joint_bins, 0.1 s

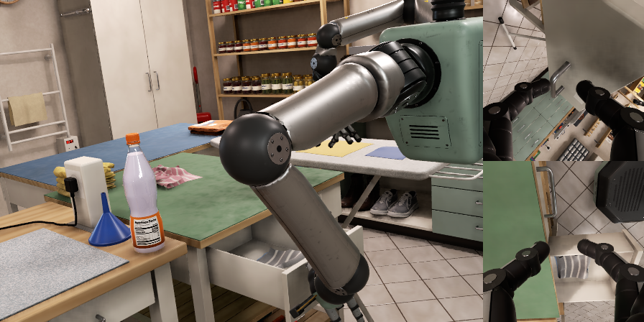R joints 119 39 -116 112 -70 20 -19, 499 -174 1005, 0 10 -99, -100 0 0, 28, tips 0 -24 145, 23 103 129, 0 22 147, -23 102 129. L joints 51 85 -148 125 45 12 -120, 237 245 789, 59 -65 -49, 64 1 77, 26, tips 0 23 145, 23 -103 129, 0 -21 146, -23 -103 129. Torso joints 724. Base. Camera -382 1098 1347, 68 -70 -24, -73 -67 -10

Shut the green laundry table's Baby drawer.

128 128 128 128 128 128 128 58 128 128 128 128 128 128 128 128 128 128 128 128 112 128 148 128 126 126 130 53 128 128 128 128 128 128 128 128 128 128 128 128 128 128 128 128
